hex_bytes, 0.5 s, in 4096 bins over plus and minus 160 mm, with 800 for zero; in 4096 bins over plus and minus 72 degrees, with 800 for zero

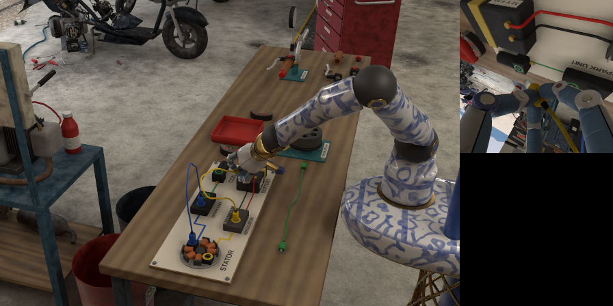R 29 885 1382, -37 75 55, -72 14 -68, 7, tips 0 -7 142, 13 5 144, -13 4 145. Base. Camera 1857, 0 51 86, 100 0 0

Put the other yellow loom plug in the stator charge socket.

B87B6A47C6E085DB43F368007F48007F280380080D7F57F3800800800
